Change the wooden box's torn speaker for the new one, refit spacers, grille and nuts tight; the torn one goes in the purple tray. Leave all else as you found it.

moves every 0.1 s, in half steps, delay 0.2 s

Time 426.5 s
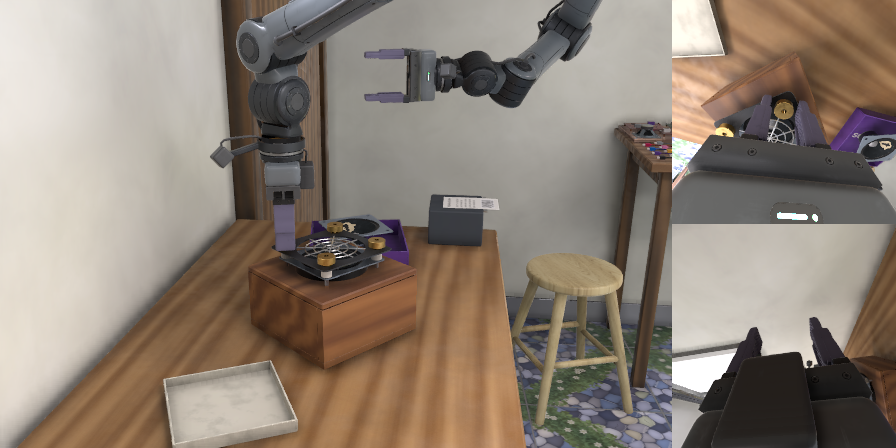C520 R514542583400500493500600500070e629528646 L480593491500600500471500596035e529492447

L500500502500392500500
L502500500500392498500
L500500500500394500500
L498500500500394500500
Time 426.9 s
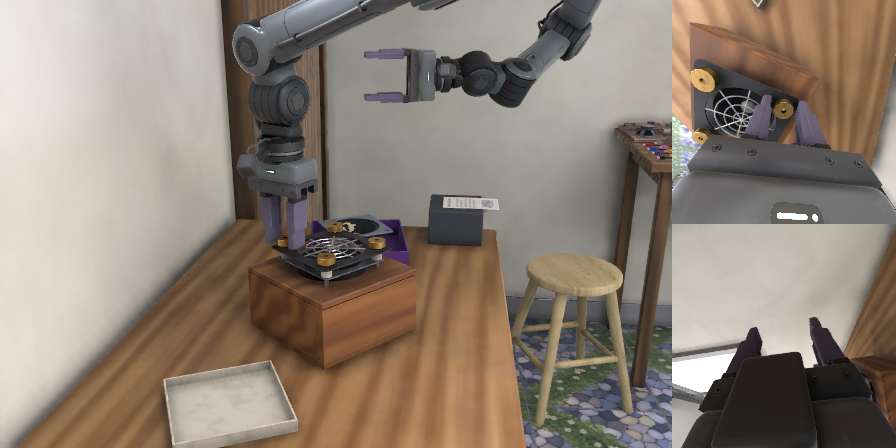C520 R514542583400500493500600500070e629528646 L480593491500600500410500543035e531495447

L500500500500392500500
L500500502500392500500
L500500502500392500500
L500500500500392500500
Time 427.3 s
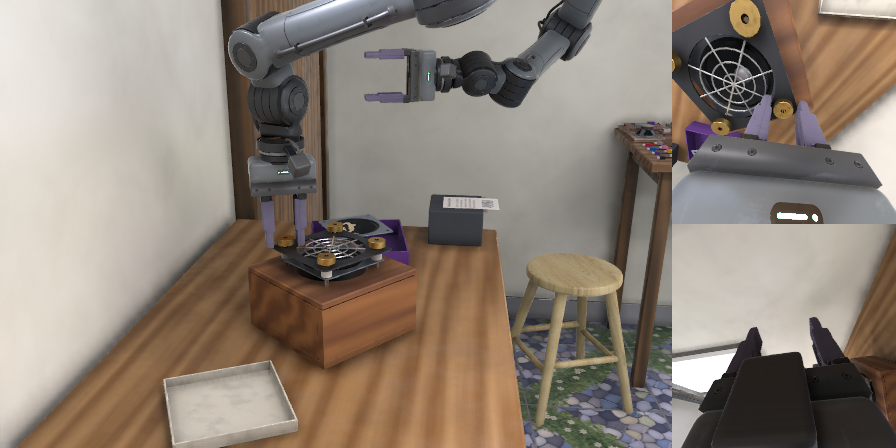C520 R514542583400500493500600500070e629528646 L480593491500600500408500462035e533500447

L500500500500392500500e506512500
L500500500500392500500
L500500500500392500500e502504500
L500500498500392500500
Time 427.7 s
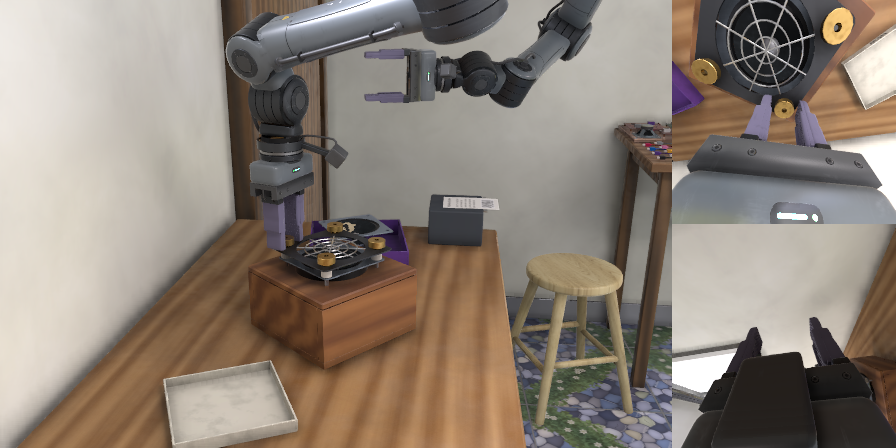C520 R514542583400500493500600500070e629528646 L480593491500600500466500406035e534503448

L498498500500394500465
L502500500500406500500
L502502500500424500500
L500500500500456500500
